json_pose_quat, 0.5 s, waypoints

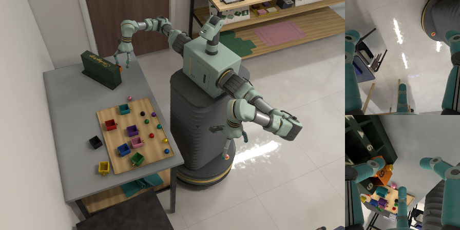R 285 -507 109, 34 16 -93, -79 58 -19, 67, tips 0 -42 147, 36 20 147, -36 21 147. L 300 427 310, 0 0 -100, 0 -100 0, 142, tips 0 82 147, 71 -41 147, -71 -41 147. Base. Camera 975 855 1467, -39 -48 -79, -78 62 1
{"right": {"position": [0.285, -0.507, 0.109], "rotation": [0.192, -0.460, 0.867, -0.009], "gripper": 0.067, "thumb": [0.000, -0.042, 0.147], "index": [0.036, 0.020, 0.147], "middle": [-0.036, 0.021, 0.147]}, "left": {"position": [0.300, 0.427, 0.310], "rotation": [0.001, 1.000, 0.000, -0.001], "gripper": 0.142, "thumb": [0.000, 0.082, 0.147], "index": [0.071, -0.041, 0.147], "middle": [-0.071, -0.041, 0.147]}, "base": [0.000, 0.000, 0.000]}

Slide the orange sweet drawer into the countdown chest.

{"right": {"position": [0.299, -0.491, 0.109], "rotation": [0.191, -0.468, 0.863, -0.007], "index": [0.036, 0.021, 0.147], "middle": [-0.037, 0.021, 0.147]}, "left": {"position": [0.300, 0.427, 0.309], "rotation": [0.002, 1.000, 0.000, -0.001]}}
